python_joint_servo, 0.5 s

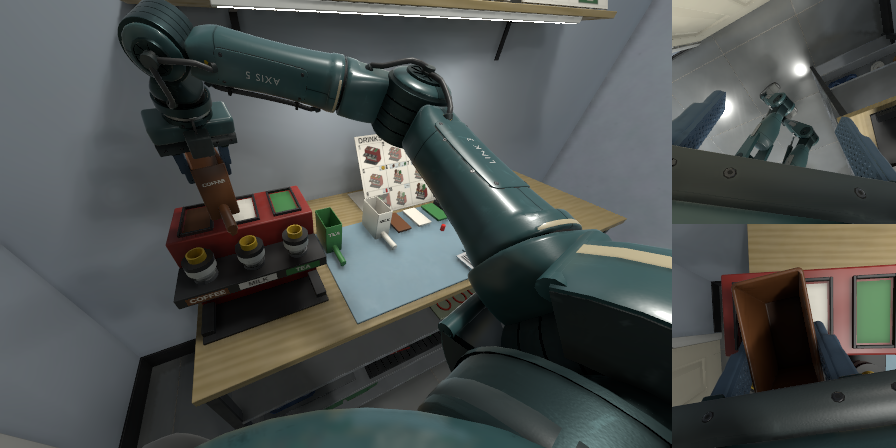R joints 109 21 -86 82 -96 91 62, 566 -73 343, 42 -2 -91, -2 -100 1, 53. L joints 147 78 -116 109 -69 114 -108, 340 400 350, 0 -1 -100, 65 -76 1, 110. Torso joints 389. Base. Head -34 38. Camera 101 -48 529, 65 -44 -62, -56 -83 0
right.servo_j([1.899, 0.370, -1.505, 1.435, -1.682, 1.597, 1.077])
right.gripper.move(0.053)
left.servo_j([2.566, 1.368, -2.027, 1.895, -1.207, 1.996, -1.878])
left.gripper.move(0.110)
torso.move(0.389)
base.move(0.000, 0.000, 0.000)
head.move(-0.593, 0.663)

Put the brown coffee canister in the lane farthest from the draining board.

right.servo_j([1.876, 0.110, -1.552, 1.094, -1.738, 1.586, 1.167])
right.gripper.move(0.044)
left.servo_j([2.566, 1.369, -2.027, 1.896, -1.206, 1.997, -1.877])
head.move(-0.591, 0.662)
